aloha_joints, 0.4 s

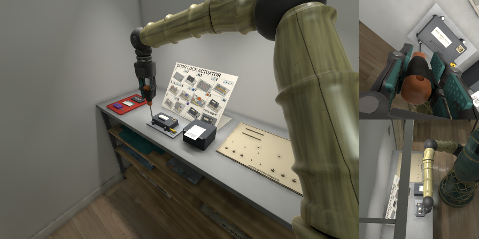R joints 134 10 46 76 -39 -77 65, 825 14 194, 0 -1 -100, -39 -92 1, 30. Torso joints 481. Base. Camera 138 -16 489, 82 -14 -55, -17 -98 0
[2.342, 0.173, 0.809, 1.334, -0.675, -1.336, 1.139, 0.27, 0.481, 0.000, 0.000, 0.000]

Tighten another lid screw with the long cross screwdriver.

[2.316, 0.209, 0.906, 1.295, -0.746, -1.423, 0.752, 0.00, 0.482, 0.000, 0.000, 0.000]
